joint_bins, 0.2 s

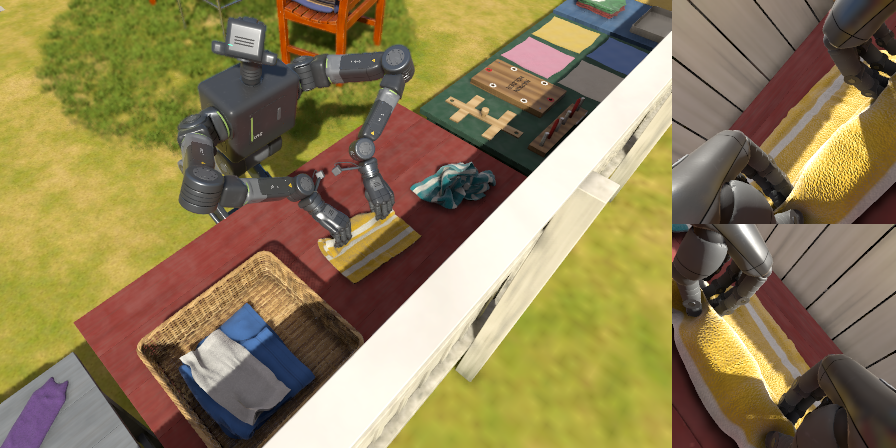R joints 121 33 -126 120 38 -52 92, 521 -78 810, 17 0 -98, 93 34 16, 9, tips 16 33 124, 19 58 125, 4 57 126, -13 53 123, -28 52 109. L joints 120 31 -126 115 40 -49 90, 544 73 809, 18 0 -98, -92 35 -17, 9, tips 15 -31 124, 18 -55 125, 4 -54 126, -13 -50 122, -28 -50 109. Torso joints 173. Base. Camera 1072 -705 1951, -41 45 -79, 72 69 2

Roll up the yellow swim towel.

128 128 128 128 128 128 128 0 128 128 128 127 127 127 128 127 128 128 128 128 128 128 128 128 128 128 128 128 128 128 0 128 126 128 128 130 128 128 129 128 128 128 128 128 128 128 128 128 128 128
